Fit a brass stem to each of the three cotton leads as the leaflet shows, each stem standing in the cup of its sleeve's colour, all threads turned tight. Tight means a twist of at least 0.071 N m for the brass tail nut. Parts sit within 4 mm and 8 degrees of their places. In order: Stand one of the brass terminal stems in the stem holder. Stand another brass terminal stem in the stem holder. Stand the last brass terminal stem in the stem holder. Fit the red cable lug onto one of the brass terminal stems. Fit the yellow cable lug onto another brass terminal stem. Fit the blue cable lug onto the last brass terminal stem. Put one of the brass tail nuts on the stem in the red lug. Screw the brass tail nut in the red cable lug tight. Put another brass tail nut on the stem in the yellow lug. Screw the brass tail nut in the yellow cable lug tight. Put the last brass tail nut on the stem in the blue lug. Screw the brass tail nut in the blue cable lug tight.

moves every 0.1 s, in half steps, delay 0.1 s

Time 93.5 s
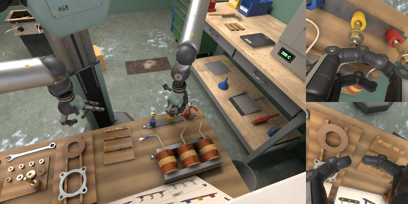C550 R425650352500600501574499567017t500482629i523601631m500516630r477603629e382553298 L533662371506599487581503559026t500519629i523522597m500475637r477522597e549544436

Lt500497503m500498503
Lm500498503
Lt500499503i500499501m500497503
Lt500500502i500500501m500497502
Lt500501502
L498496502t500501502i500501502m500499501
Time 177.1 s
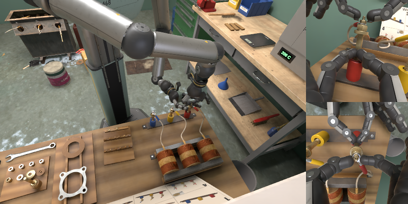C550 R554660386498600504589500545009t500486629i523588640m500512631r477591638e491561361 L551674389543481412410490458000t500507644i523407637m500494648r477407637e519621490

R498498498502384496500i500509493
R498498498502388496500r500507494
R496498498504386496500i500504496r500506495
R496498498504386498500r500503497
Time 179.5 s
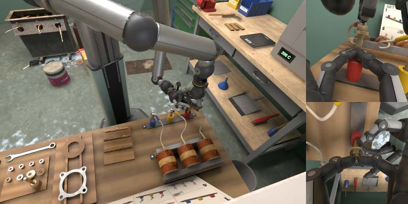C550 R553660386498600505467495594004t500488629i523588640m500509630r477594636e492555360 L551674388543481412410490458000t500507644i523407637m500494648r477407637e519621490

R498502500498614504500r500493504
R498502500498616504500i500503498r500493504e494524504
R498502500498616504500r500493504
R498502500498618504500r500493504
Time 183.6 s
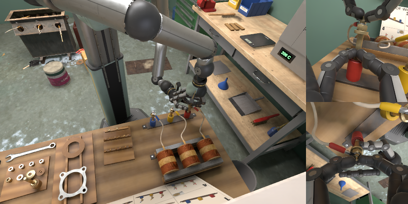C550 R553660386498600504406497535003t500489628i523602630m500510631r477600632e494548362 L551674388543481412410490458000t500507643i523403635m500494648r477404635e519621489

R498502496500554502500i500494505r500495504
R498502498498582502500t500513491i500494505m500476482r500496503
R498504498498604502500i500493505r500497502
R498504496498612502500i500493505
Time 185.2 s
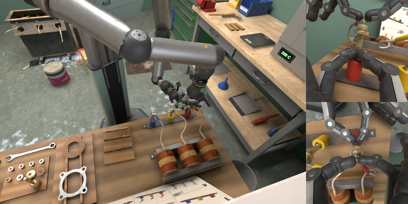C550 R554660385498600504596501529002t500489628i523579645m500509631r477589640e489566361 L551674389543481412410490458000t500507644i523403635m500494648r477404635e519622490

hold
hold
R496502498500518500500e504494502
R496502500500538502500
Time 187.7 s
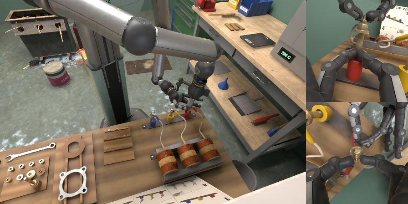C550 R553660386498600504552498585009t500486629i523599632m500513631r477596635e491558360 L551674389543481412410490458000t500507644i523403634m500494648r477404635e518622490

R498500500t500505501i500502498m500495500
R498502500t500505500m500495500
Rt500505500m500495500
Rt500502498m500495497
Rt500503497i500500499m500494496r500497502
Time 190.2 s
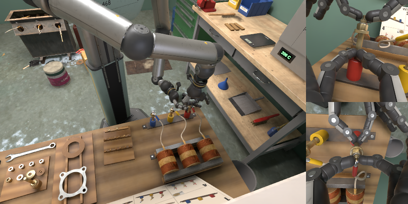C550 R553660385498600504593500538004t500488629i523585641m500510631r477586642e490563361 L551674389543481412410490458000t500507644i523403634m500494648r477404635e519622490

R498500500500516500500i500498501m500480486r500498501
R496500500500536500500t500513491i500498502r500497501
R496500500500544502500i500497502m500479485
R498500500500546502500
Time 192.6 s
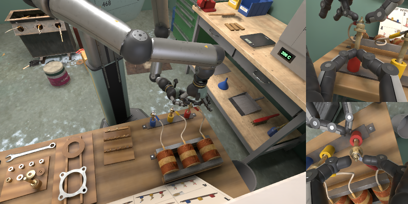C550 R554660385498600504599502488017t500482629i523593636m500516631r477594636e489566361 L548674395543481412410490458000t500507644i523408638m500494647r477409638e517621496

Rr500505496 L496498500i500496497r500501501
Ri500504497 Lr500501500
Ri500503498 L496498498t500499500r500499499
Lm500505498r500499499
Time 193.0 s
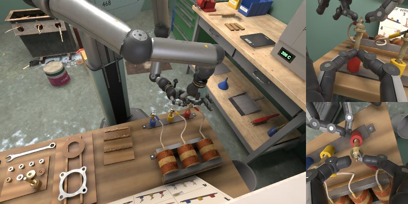C550 R553660385498600504599502488017t500482629i523601630m500517631r477596635e489566361 L548674395543481412410490458000t500508644i523407637m500495647r477411639e517621496

Rr500504497 Li500498498
R496486500e504484496 L496498504
R496464500r500504497e507466487 L495498510
R480450498500496500500r500504496e497458466 L491498515
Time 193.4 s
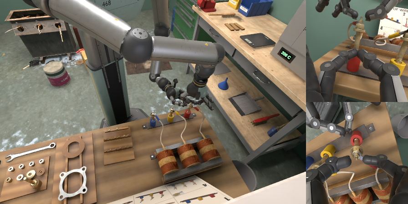C550 R553658385498600504599502488017t500482629i523603629m500517631r477599632e489565360 L547674395543481412410490458000t500509644i523408638m500494647r477410639e517621496

R453450492500490500500e479456440 L487498515
R422464482500482500500e463450421 L481498510
R394486475500474500500r500504496e449440412 L474498502t500499499
R375502472500470500500r500504496e439446415 L467498495
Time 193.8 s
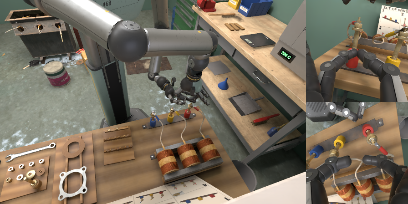C550 R542649383499600503600501498017t500482629i523603629m500517631r477599632e485555348 L545674398543481412410490458000t500509644i523409639m500494647r477410638e516621498

R367506471500468500500e431468421 L465498493
R369506473500466500500e426486430 L465498491m500504498
R375506474500468500500e423496438 L465498491
R373506472500468500500e419492442 L465498491
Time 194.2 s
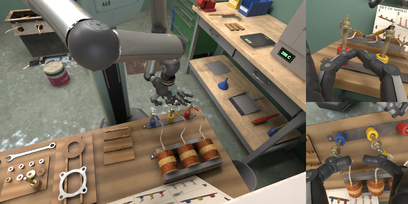C550 R514651376499600502597500523017t500482629i523603629m500517631r477599632e470547330 L538673396543481412410490458000t500509643i523409639m500495647r477410638e513621497

R373506474500468502500 L465498491
R373506474500468502500 L467498493
R373506474500468500500e396508456 L471498492
R377508474498468500500 L473498494e480500496
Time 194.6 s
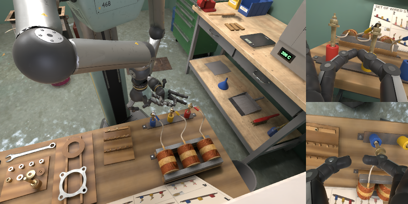C550 R487652370499600501589500545017t500482629i523603629m500517631r477599632e451545318 L531673394543481412410490458000t500509643i523409639m500495647r477410638e509622496

R377512474498468500500 L475498494e480500498
R396524478500472500500 L478498496
R423546486500480500500 L480500496
R451560492498486500500e438548499 L484500495
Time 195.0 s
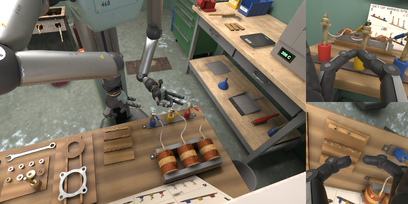C550 R463657364500600501577499564017t500482629i523603629m500517631r477599632e428547311 L525673392543481412410490458000t500509643i523409639m500495647r477410638e505622495

R478562496e458558507 L488500497
R492554499 L488498499
R498544502 L488498501
R500526502 L492498501
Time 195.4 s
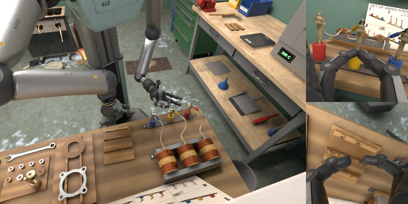C550 R458669363500600500574500567017t500482629i523603629m500517631r477599632e418558313 L522673391543481412410490458000t500509643i523409639m500495647r477410638e503622494

R500510502
Lt500499500
hold
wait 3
R502498504 L502500504
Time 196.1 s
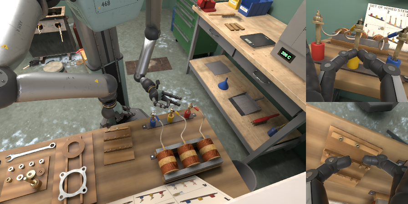C550 R458672363500600500574500567017t500482629i523603629m500517631r477599632e418560313 L522673391543481412410490458000t500509644i523409639m500495647r477410638e503622494

hold
R502500504
hold
hold
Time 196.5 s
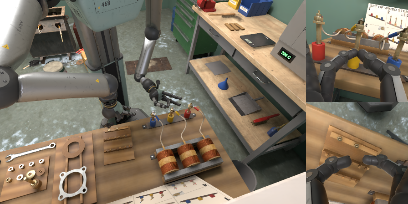C550 R459672363500600500574500567017t500482629i523603629m500517631r477599632e419560313 L522673391543481412410490458000t500509644i523409639m500495647r477410638e503622494

R500518500
R500536500502500500500
R500542500
R500540500
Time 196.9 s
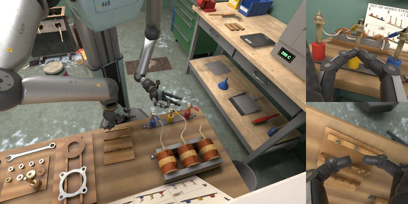C550 R459677363500600501574500567017t500482629i523603629m500517631r477599632e419563314 L522673391543481412410490458000t500509644i523409639m500495647r477410638e503622494

R500532500
R498522502
hold
R500502502
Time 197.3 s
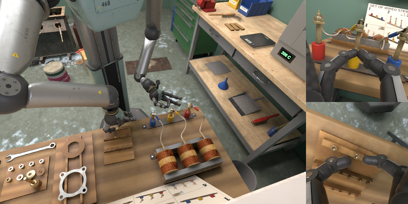C550 R459684363500600501574500567017t500482629i523603629m500517631r477599632e419567315 L522673391543481412410490458000t500509644i523409639m500495647r477410638e503622494

hold
hold
R500502502498500500500
R500508502
hold
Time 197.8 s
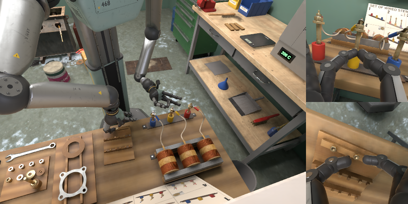C550 R459684363500600500574500567017t500482629i523603629m500517631r477599632e419567316 L522673391543481412410490458000t500509644i523409639m500495647r477410638e503622494

R498500502
hold
hold
R500500504
R500502504
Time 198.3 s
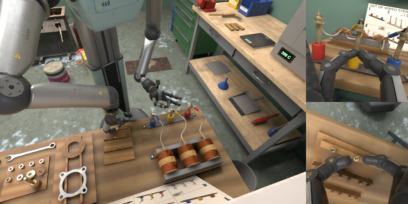C550 R459685363500600500574500567017t500482629i523603629m500517631r477599632e419568316 L522673391543481412410490458000t500509644i523409639m500495647r477410638e503622494

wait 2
Rt500502500m500498500r500503497
Rt500505500m500495500
hold
Rt500504500m500495500
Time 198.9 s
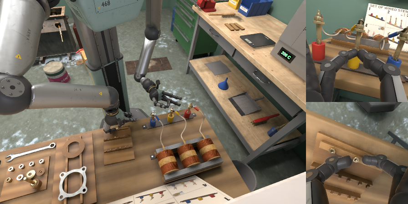C550 R459685363500600500574500567014t500483629i523603629m500515631r477599633e419568316 L522673391543481412410490458000t500509644i523409639m500495647r477410638e503622494

Rt500504500m500495500r500504496
Rm500495500
Rt500499500m500499500
Rt500500499i500499501m500497498r500504497
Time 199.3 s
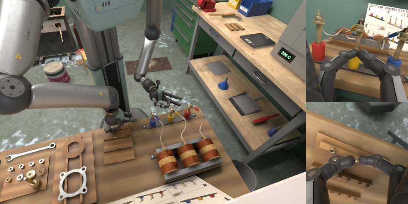C550 R459685363500600500574500567006t500487630i523603629m500510631r477598633e419568316 L522673391543481412410490458000t500509644i523409639m500495647r477410638e503622494

Rt500502498i500497503m500495497r500501499
Ri500495504r500499501
Rt500503498i500494505r500497503
Rr500495504
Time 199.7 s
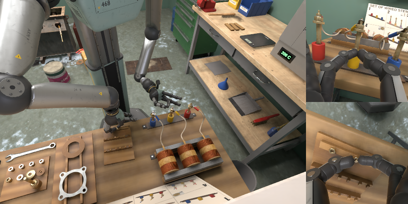C550 R459685363500600500574500567005t500487629i523599632m500509630r477599632e419568316 L522673391543481412410490458000t500509644i523409639m500495647r477410638e503622494

Ri500495504r500497502
Rt500503499i500495504m500495498r500497502
Rt500504498i500495504m500494497r500496503
R500488502i500497502m500493496r500494504 L502498500
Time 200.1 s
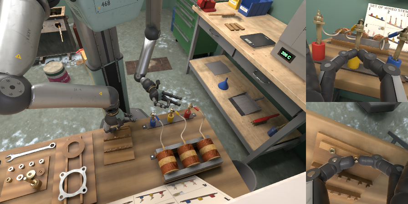C550 R459685363500600500574500567004t500487628i523594637m500509630r477594636e419568316 L522673391543481412410490458000t500509644i523409639m500495647r477410638e503622494

R500468502t500505498i500500499m500492496e499480492 L502498496
R502446502500494498500i500501499m500491495r500497502e501466490 L503498492
R506426503500486500500t500506497r500497502 L505500492
R514408505500478500500t500507496i500503498m500489494r500497502 L505500492
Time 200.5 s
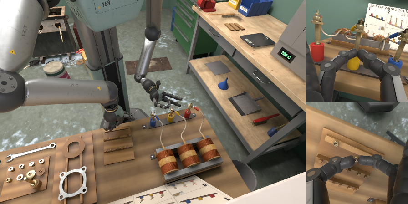C550 R459677363501600500572499569004t500487629i523589640m500509630r477589639e419564314 L523673390543481412410490458000t500509644i523409639m500495647r477410638e503623493

R523392506500472500500 L505498490
R539394511498468502500t500508496i500502499m500488493r500498501e553434490 L507498487
R566408517498464502500t500509495m500487492r500498501e586436499 L509498487
R592434523498462502500i500499500m500486491r500497501 L509500487
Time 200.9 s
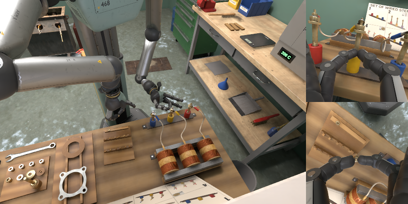C550 R466655365501600500555499583004t500487629i523591639m500509631r477586641e424552312 L524673387543481412410490458000t500509644i523409639m500495647r477410638e504623491

R611464527500464502500i500499501r500496502 L507500487
R619484528500468502500i500497502r500496502 L507500487
R617490527500468500500i500495503r500495503 L505498488
R617492529500468500500i500497502e596490544 L505498490
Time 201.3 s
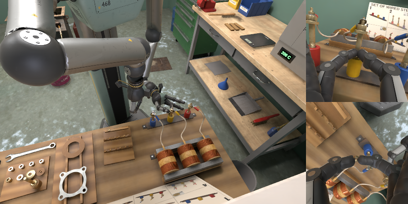C550 R490648370500600500531500595004t500487629i523589640m500509631r477582643e447545316 L526673384543481412410490458000t500509644i523409639m500495647r477410638e504623489

R613492527500470500500e590486549 L503498490
R606496525500474498500i500498501r500499500 L503498492
R592504521500482498500i500499501 L503498492m500506498
R578512518500488498500 L501498492m500504498
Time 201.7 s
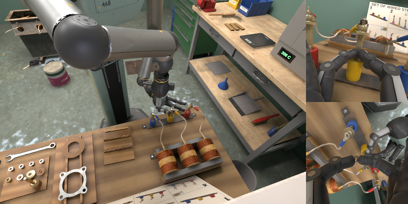C550 R514647376500600500510500599004t500487629i523586642m500509631r477579645e466543327 L527673382543481412410490458000t500509644i523409639m500495647r477410638e505624487

R563516513i500499500r500499500 L501498490498502500500t500496498i500494496m500510496r500498499
R547518510i500502499 L503498488t500496499
R535516507 L503498488500500500500m500511496
R520510502i500499500 L503498488t500496499r500499499
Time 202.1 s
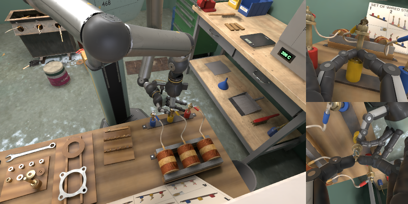C550 R527651379500600500507500600004t500487629i523587641m500509631r477578645e476546335 L527673381542481412409490459000t500508643i523406637m500495646r477408637e505624486

Ri500501499
L503498486
Lm500510496
Lt500495499m500512496
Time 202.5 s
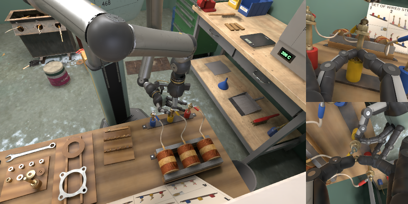C550 R529652379501600500507500600004t500487629i523584643m500509631r477578645e478547337 L527673381543481412410490459000t500509644i523405636m500495647r477408637e505624486

hold
hold
R498500494
hold
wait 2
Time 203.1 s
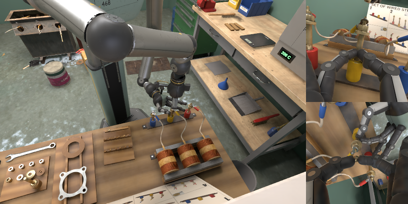C550 R529652379501600500507500600004t500487629i523584643m500509631r477578645e477547337 L527673381543481412410490459000t500508644i523405636m500495647r477407637e505624486

R498500496500478500500
R498502496500452500500
R498502496502436500500e504478502
R498502496504430502500
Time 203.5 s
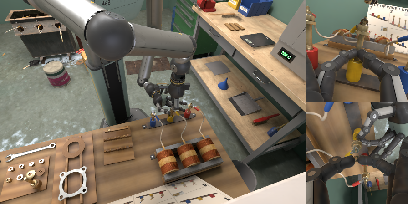C550 R529652379501600500483500599004t500487629i523584643m500509631r477578645e478546337 L527673381543481412410490459000t500508644i523405636m500495647r477407637e505624486

R498502496504426502500
R498504494502424500500
R498504496502426500500
R498502496502430500500e509476509
